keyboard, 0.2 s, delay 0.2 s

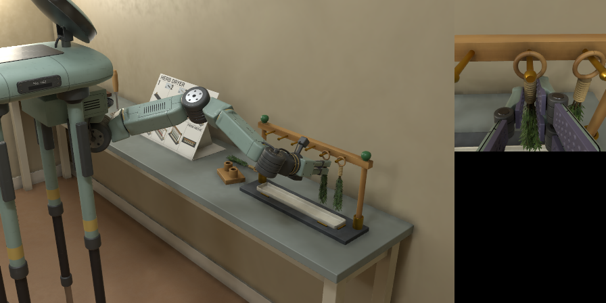R 304 691 1489, 73 32 61, 64 0 -77, 13. Base. Camera 892, 0 40 92, 100 -1 0

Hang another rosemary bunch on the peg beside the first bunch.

> z17
